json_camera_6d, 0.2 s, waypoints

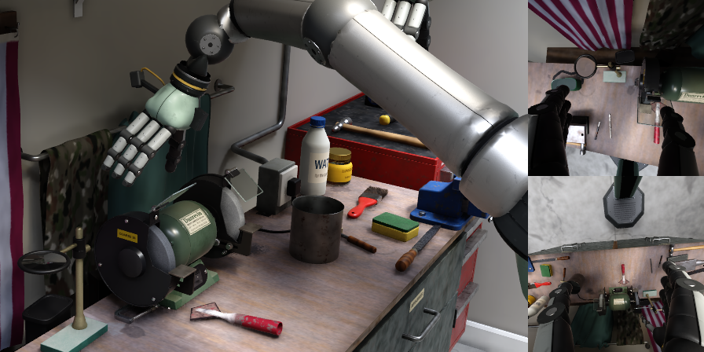R 221 -187 1360, -6 94 33, -48 26 -84, 126, tips 0 -75 145, 23 74 147, 0 74 147, -23 74 147. L -190 -15 1429, -46 84 29, 45 -7 89, 126, tips 0 76 145, 23 -74 147, 0 -74 147, -23 -74 147. Camera 796, 7 -94 -33
{"right": {"position": [0.221, -0.187, 1.360], "rotation": [0.875, 0.213, -0.436, -0.481, 0.263, -0.837], "gripper": 0.126, "thumb": [0.000, -0.075, 0.145], "index": [0.023, 0.074, 0.147], "middle": [0.000, 0.074, 0.147], "ring": [-0.023, 0.074, 0.147]}, "left": {"position": [-0.190, -0.015, 1.429], "rotation": [-0.767, -0.541, 0.344, 0.448, -0.068, 0.892], "gripper": 0.126, "thumb": [0.000, 0.076, 0.145], "index": [0.023, -0.074, 0.147], "middle": [0.000, -0.074, 0.147], "ring": [-0.023, -0.074, 0.147]}}

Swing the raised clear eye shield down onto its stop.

{"right": {"position": [0.220, -0.187, 1.360], "rotation": [0.875, 0.214, -0.435, -0.481, 0.263, -0.836], "gripper": 0.126, "thumb": [0.000, -0.075, 0.145], "index": [0.023, 0.074, 0.147], "middle": [0.000, 0.074, 0.147], "ring": [-0.023, 0.074, 0.147]}, "left": {"position": [-0.182, 0.008, 1.432], "rotation": [-0.773, -0.532, 0.346, 0.448, -0.072, 0.891], "gripper": 0.126, "thumb": [0.000, 0.076, 0.145], "index": [0.023, -0.074, 0.147], "middle": [0.000, -0.074, 0.147], "ring": [-0.023, -0.074, 0.147]}}
